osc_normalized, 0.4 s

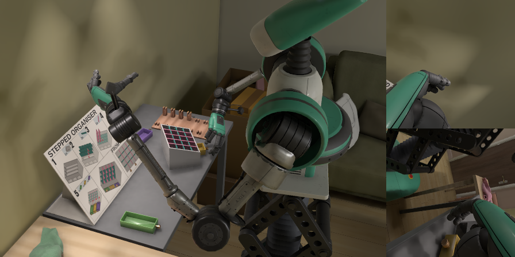R 301 -375 808, 42 27 -87, -44 90 6, 68, tips 15 5 125, 24 88 126, 7 87 125, -10 41 62, -22 40 56. L 501 75 1333, -4 -98 17, -99 7 13, 96, tips 15 12 123, 21 -106 124, 4 -106 125, -13 -107 122, -28 -104 102. Base. Camera 41 1158 1920, 18 -82 -55, -98 -22 1

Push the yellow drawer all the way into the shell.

[-0.026, 0.186, -0.008, 0.048, 0.006, 0.015, -0.41, 0.000, 0.009, 0.000, 0.000, 0.000, 0.000, 0.000, 0.000, 0.000, 0.001, 0.001, 0.006, 0.000, 0.000, 0.000, 0.000, 0.000, 0.000, 0.000, 0.000, 0.000, -1.00, 0.000, 0.000, 0.000, 0.000, 0.000, 0.000, 0.000, 0.000, 0.000, 0.000, 0.000, 0.000, 0.000, 0.000, 0.000, 0.000, 0.000, 0.000]
